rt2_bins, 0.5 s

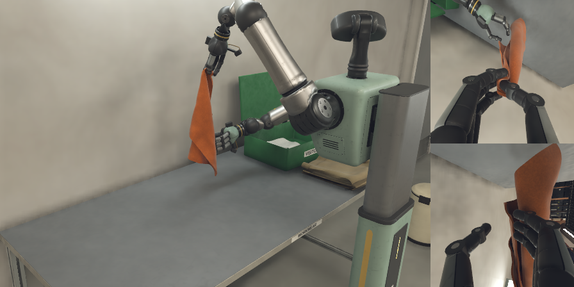R 671 79 177, 26 95 -20, -96 27 0, 40, tips 0 -29 145, 23 28 147, 0 28 147, -23 28 147. L 625 122 509, 38 0 -93, -40 90 -16, 1, tips 0 4 142, 23 0 143, 0 -14 148, -23 -2 144. Base. Camera -589 1351 814, 65 -68 -34, -72 -70 2

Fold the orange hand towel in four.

0 127 153 121 128 126 128 174 128 128 128 128 128 128 128 128 128 128 128 128 128 128 128 128 128 128 255 128 128 128 128 128 128 128 128 128 128 128 128 128 128 128
